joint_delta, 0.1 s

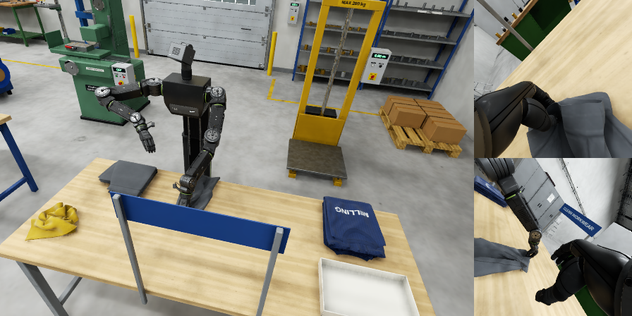R joints 81 60 -100 132 21 -33 63, 460 -72 266, 30 30 -91, 64 64 42, 60, tips 13 3 104, 18 75 105, 3 75 105, -11 76 102, -23 76 91. L joints 61 13 -78 29 58 -39 26, 686 186 31, -11 0 -99, -99 0 11, 3, tips 11 -33 104, 17 -49 105, 4 -50 105, -10 -45 102, -23 -45 92. Torso joints 840. Base. Camera 1607 606 1155, -80 -13 -58, -21 98 7

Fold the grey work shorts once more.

R499502501502499499501499t500500500i500500500m500500500r500500500l500502499 L500504498509496498508497t504480491i500512496m500506497r500500500l500500500 B536500500
